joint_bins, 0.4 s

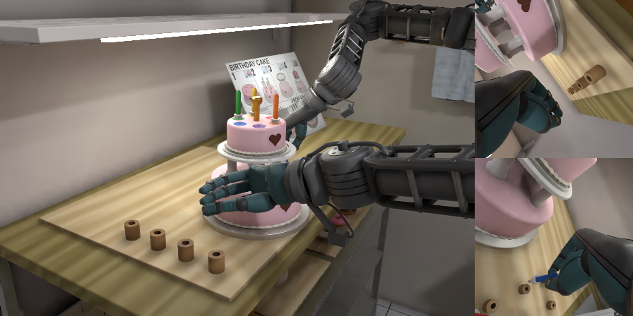R joints 98 49 -114 123 -138 75 -110, 510 -199 949, 5 -33 -94, 99 16 0, 0, tips 14 34 124, 16 54 126, 6 44 68, -10 40 61. L joints 78 58 -98 108 0 -23 -8, 656 197 993, 96 17 -23, -12 96 25, 0, tips 14 -42 123, 22 -51 125, 4 -51 125, -13 -51 122. Torso joints 355. Base. Camera 596 780 1288, 3 -94 -34, -100 -3 0

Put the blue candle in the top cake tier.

147 105 153 112 169 155 122 0 128 128 128 128 128 128 128 128 126 128 129 127 128 128 128 128 128 128 128 0 128 128 128 128 128 128 128 128 128 128 128 128 128 128 128 128
